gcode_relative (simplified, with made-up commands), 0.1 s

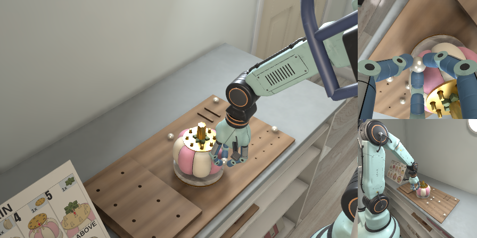R 340 45 138, 10 3 -99, 98 17 11, 16, tips 0 -15 146, 15 8 146, -14 8 146. Base. Camera -87 742 970, 50 -58 -65, -75 -67 2

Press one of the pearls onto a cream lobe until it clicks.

G91 G1 X15.9 Y-10.4 Z10.3 A0.1 B0.2 C2.7 S0.6
M100 (middle) 0.9 -0.2 0.0
